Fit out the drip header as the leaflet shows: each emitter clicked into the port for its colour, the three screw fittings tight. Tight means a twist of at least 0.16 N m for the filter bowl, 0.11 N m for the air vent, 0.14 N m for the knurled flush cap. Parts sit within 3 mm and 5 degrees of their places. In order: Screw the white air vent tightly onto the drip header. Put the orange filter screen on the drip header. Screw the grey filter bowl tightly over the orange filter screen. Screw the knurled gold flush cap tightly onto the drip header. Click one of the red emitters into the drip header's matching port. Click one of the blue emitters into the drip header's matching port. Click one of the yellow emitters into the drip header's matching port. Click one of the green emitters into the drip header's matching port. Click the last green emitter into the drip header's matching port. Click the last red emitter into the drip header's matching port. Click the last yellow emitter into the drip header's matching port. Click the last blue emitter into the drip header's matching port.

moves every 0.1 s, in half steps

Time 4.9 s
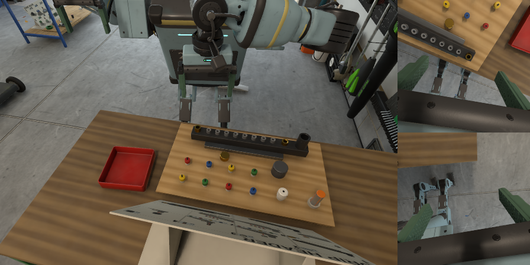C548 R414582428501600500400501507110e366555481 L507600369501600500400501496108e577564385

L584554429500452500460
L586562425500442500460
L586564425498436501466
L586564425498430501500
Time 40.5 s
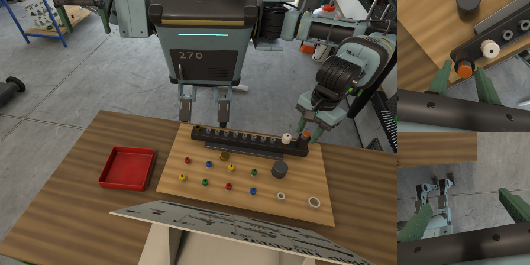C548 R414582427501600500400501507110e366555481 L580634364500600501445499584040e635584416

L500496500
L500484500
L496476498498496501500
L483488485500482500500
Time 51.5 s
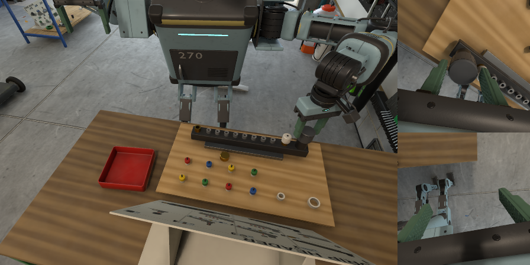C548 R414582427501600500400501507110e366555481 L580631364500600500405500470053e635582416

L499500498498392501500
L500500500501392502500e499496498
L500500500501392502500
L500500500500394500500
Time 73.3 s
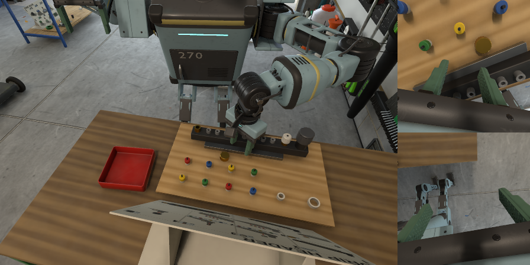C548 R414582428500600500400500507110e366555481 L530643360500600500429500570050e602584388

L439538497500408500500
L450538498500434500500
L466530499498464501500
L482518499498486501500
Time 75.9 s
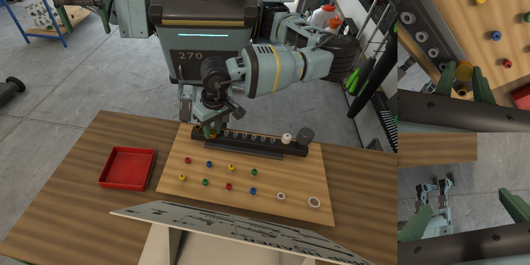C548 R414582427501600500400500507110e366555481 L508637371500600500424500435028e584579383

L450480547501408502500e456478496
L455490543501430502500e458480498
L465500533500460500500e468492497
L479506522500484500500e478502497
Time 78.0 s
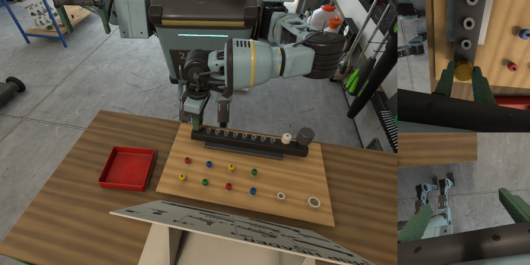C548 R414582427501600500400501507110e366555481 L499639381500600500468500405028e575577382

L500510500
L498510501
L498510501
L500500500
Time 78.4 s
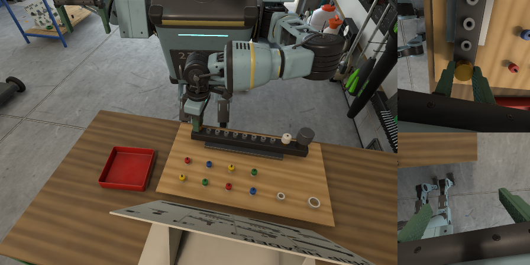C548 R414582428501600500400500507110e366555481 L499640381500600500468500405028e575578381

hold
hold
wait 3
L498500501
L498502501
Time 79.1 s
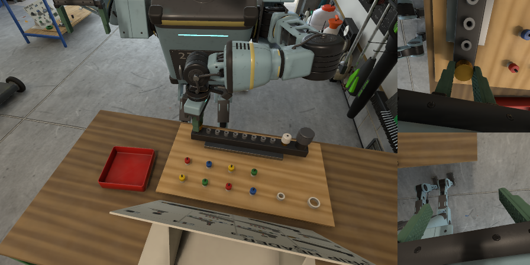C548 R414582427501600500400501507110e366555481 L498640381500600500468500405028e575578381

hold
L500504500
hold
L500504500
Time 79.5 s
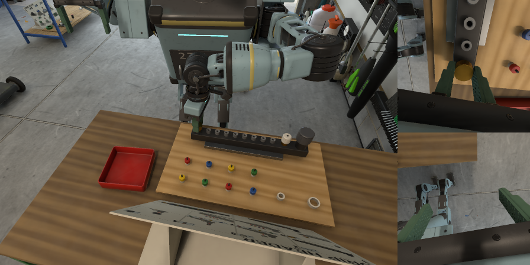C548 R414582427501600500400501507110e366555481 L498641381500600500468500405028e575579381

L500504500
L500504500
L500504500
hold
L502504499
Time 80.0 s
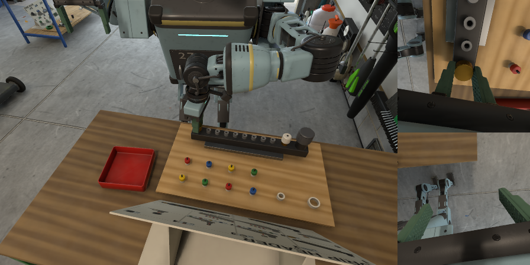C548 R414582428501600500400501507110e366555481 L498642381500600500468500405028e575579381

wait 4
L503504500
hold
L503504498
hold
L500504497
hold
hold
L500504500
L498504501
hold
L501504502
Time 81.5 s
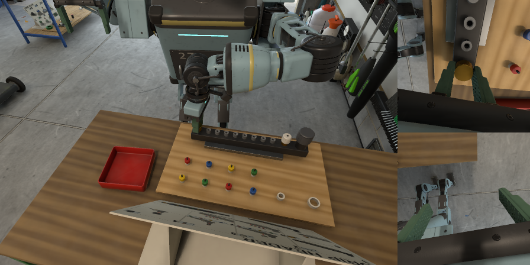C548 R414582427501600500400501507110e366555481 L498642381500600500468500405028e574579381

hold
L502502503
L502504503
L504504502
L506504501
hold
L507504499
L506504498
L505504496
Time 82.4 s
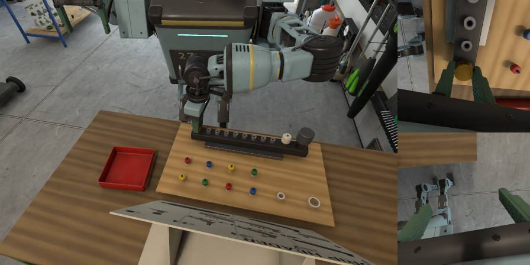C548 R414582428501600500400501507110e366555481 L498642381499600500468500405028e575579381

hold
L502504496
L500504497
L499504498499498498500
hold
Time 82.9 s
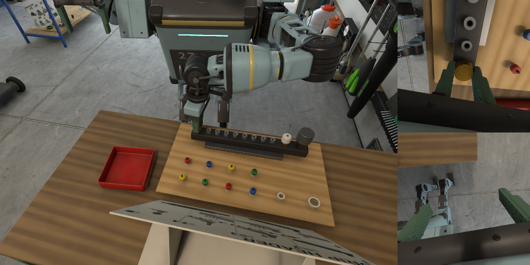C548 R414582428501600500400500507110e366555481 L498642381500600500468500405028e575579381

L497504500
hold
L498504501
L497504500500502500500
hold
L494504499
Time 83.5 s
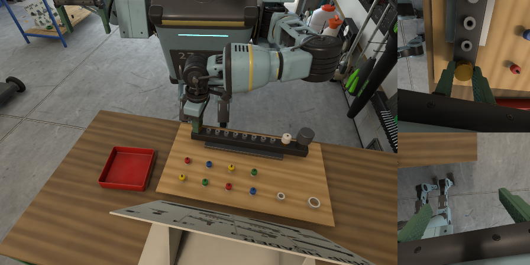C548 R414582428501600500400500507110e366555481 L498642381500600500468500405028e574579381

L493504501
L490502500
L499500498500500500500
hold
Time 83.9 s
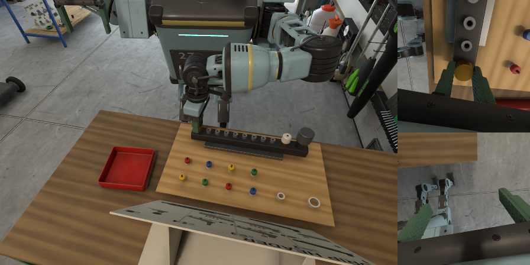C548 R414582427501600500400501507110e366555481 L498642381501600500468500405028e574579381

hold
hold
hold
L497500500500546500500
L497500500500594500500
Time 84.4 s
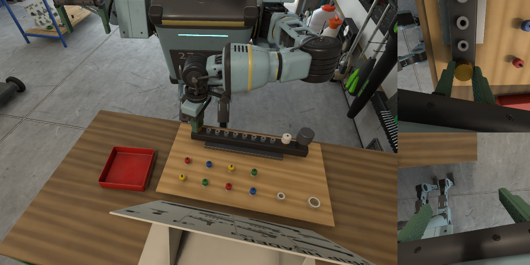C548 R414582427501600500400501507110e366555481 L498642381501600500447500415028e574580381

L497500500500612500500e502508499
L497500500500612500500
L497500500500614500500
L497500500500614500500e497506500
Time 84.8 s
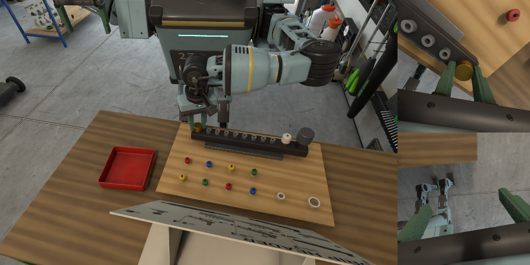C548 R414582427501600500400500507110e366555481 L498642381500600500401500484028e574582381

L497500500500612500500
L497500500500612500500
L497500500500614500500e494506499
L497500500500614500500
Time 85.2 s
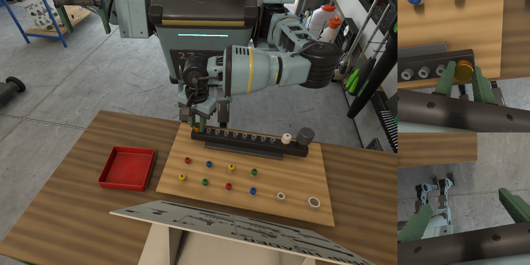C548 R414582428501600500400500507110e366555481 L498642381500600500422500563028e574584381

L497502500500614500500
L497502500499612498500e494502499
L496502501499612498500
L496502501500614500500
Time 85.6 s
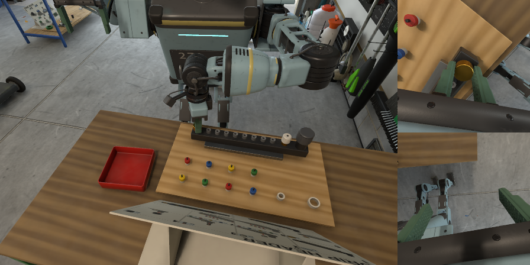C548 R414582427501600500400501507110e366555481 L498642381501600500495500600028e574585381

L497502500500614500500
L497502500500614500500e500502500
L498502501500612500500
L498502501500612500500
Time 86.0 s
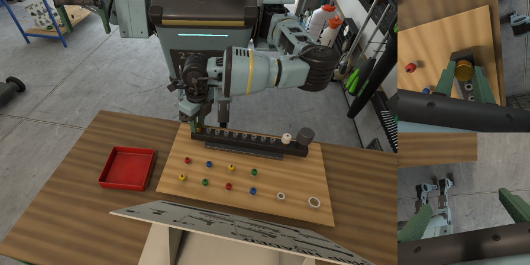C548 R414582428501600500400500507110e366555481 L498642381501600500572500570028e574586381

L498502501500614500500
L498502501500614500500e497502500
L498502501500614500500
L498502501500606500515
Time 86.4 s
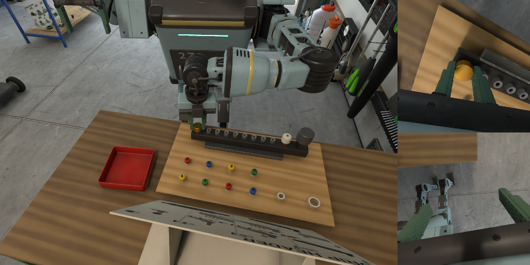C548 R414582427501600500400501507110e366555481 L498642381500600500600500493029e574587381

L498502501500566500510
L498502501500524500500
hold
L502500499500492500500
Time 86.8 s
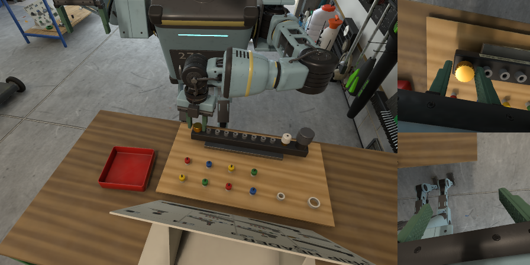C548 R414582427501600500400501507110e366555481 L498642381500600500597500474038e574588381

L502500499500452500500e500492500
L500500500500410500500
L500498500500392500500
L500498500500388500500e498490501
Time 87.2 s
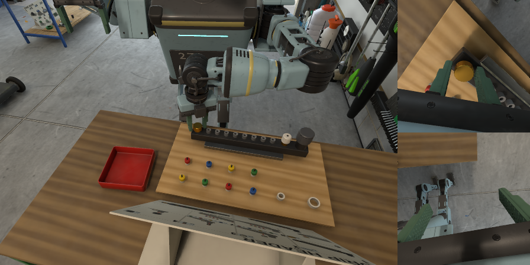C548 R414582427501600500400501507110e366555481 L498642381500600500592500538038e574587381

L500500500500388500500
L499498498500388500500
L500500500500388500500
L500500500500388500500e500492500
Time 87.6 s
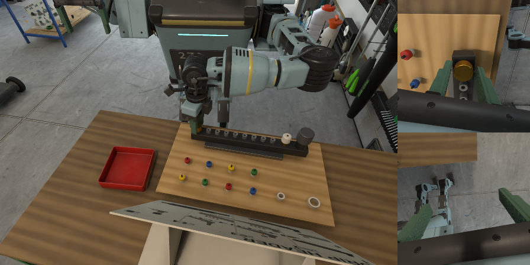C548 R414582427501600501400501507110e366555481 L498642381501600500532500595038e574586381

L500500500500388500500
L500498500500390500500
L500498500500390500500e503494500
L500500500500388500500
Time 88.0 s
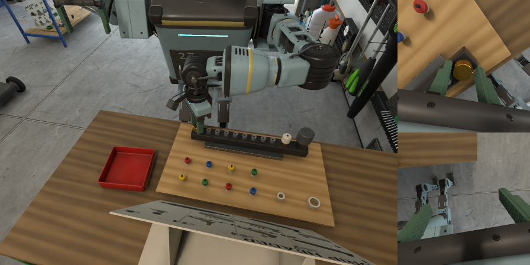C548 R414582427501600500400501507110e366555481 L498642381501600500451501587038e574585381

L500500500500388500500e503492500
L500500500500388500500
L500498500500388500500e498490501
L499498498498388501500
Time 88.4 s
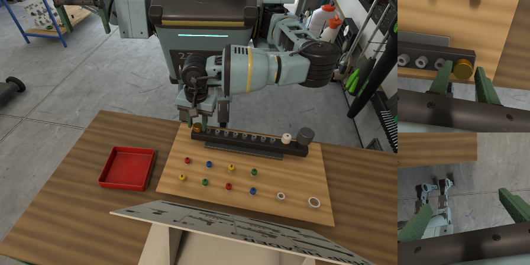C548 R414582428501600500400500507110e366555481 L498642381501600500402501521038e574583381

L499500498498388501500
L500502500501388502500e503494500
L502500499501388502500
L502498499500388500500e501488502
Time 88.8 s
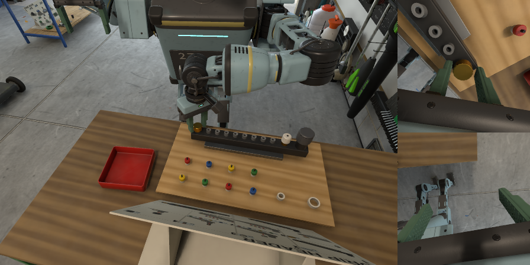C548 R414582427501600500400501507110e366555481 L498642381500600500420500440038e574582381

L500498500500388500500
L498500501500396500462
L500502500500436500500
L500500500500478500500e498490501
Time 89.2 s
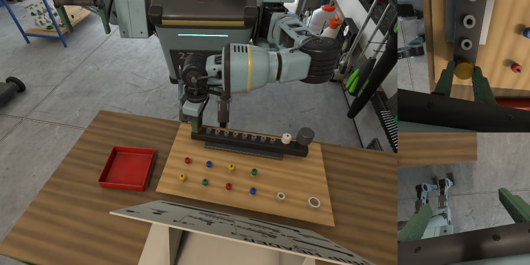C548 R414582428501600500400501507110e366555481 L498642381501600500468500405029e574580381

hold
hold
hold
L502500499500548500500
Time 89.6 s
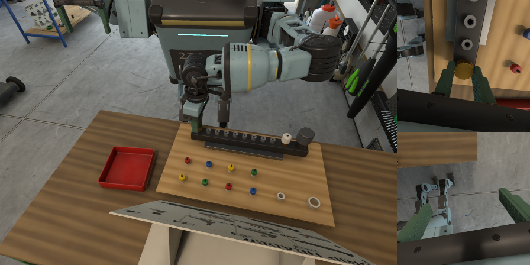C548 R414582428501600500400501507110e366555481 L498642381501600500464500407029e574579381

L499500498500594500500
L500500497500610500500
L499500498500612500500e504506499
L499500498500614500500
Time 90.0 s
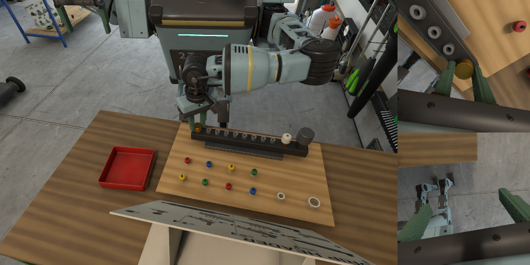C548 R414582428501600500400501507110e366555481 L498642381501600500407501463029e574582381

L499500498500612500500
L498498497500612500500e497504500
L498498497500614500500
L498498497498614501500
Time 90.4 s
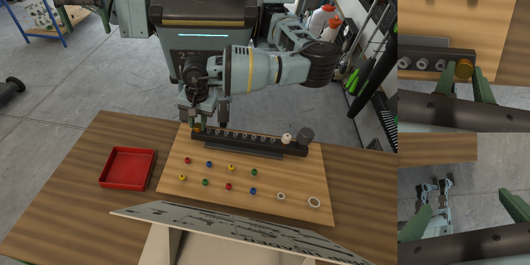C548 R414582428501600500400500507110e366555481 L498642381501600500411501546029e574583381

L498498497498612501500e497504500
L496498498500612500500
L496498498500612500500
L496498498498614501500e500504500
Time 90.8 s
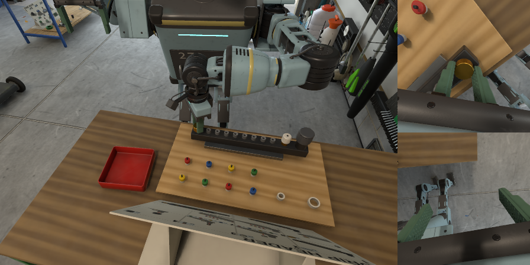C548 R414582427501600500400501507110e366555481 L498642381501600500475500597029e574585381

L494498499500614503500
L494498499501612502500
L494498499500612500500e494502499
L496498501500614500500
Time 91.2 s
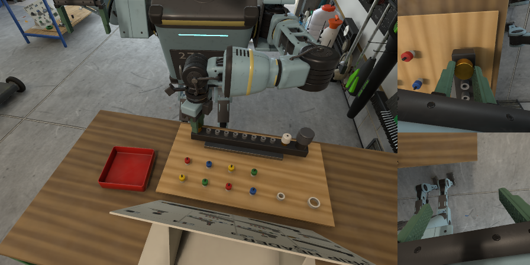C548 R414582427501600501400500507110e366555481 L498642381501600500556499583029e574586381

L496498501501614502500
L496498501501612502500e500502500
L496498501501612502500
L497498502500614500500
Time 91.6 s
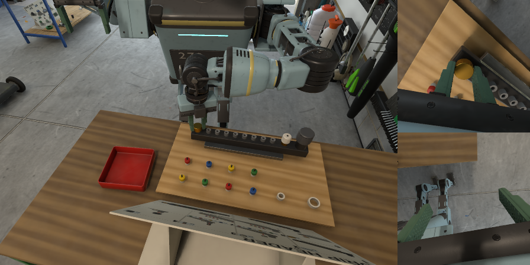C548 R414582427501600500400501507110e366555481 L498642381501600500599499512029e574587381

L497498502500606500515
L497498502500566500509e500498500
L498498501500524500500
hold
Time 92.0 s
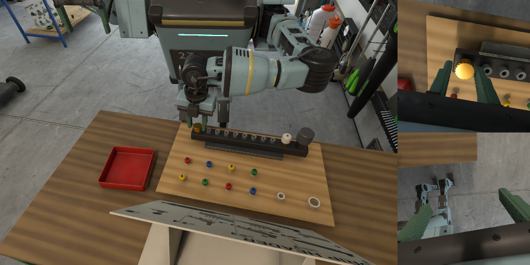C548 R414582428501600500400501507110e366555481 L498642381501600499596499472038e574587381

L500502500500492500500
L500502500501452502500
L501500502501410502500e500496500
L501500502500392500500
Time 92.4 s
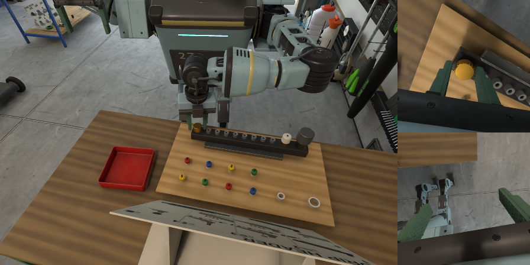C548 R414582427501600501400501507110e366555481 L498642381500600500598500517038e574587381

L500500500500388500500
L499498498500388500500e500496500
L500498500500388500500
L500500500500388500500e496490501
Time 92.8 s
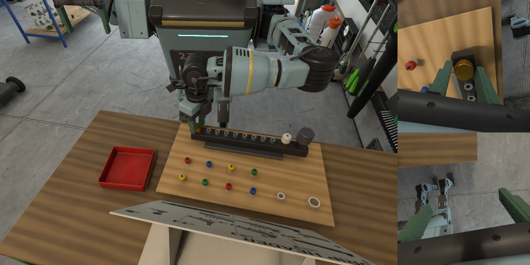C548 R414582427501600500400501507110e366555481 L498642381500600500552500585038e574586381

L500500500500388500500
L500500500500388500500
L500502500501388502500e503494500
L500500500501388502500
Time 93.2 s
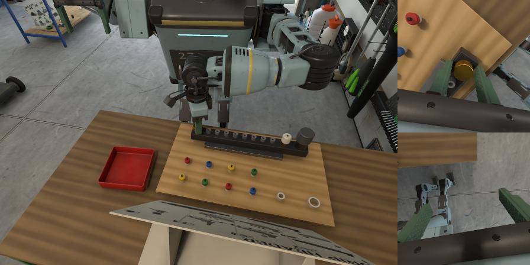C548 R414582427501600501400501507110e366555481 L498642381500600500470500596038e574585381

L500498500500388500500
L500498500500388500500e496492501
L500500500500388500500
L500500500500388500500
